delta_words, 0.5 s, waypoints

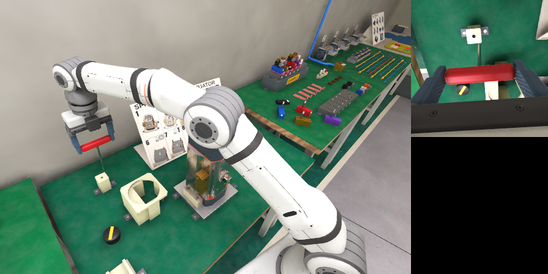R -297 485 509, 0 100 0, 73 0 68, 89. Base. Camera 1451, 5 65 76, 100 -8 0

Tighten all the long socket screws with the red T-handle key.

R right 148 up 123 away 6 close 10
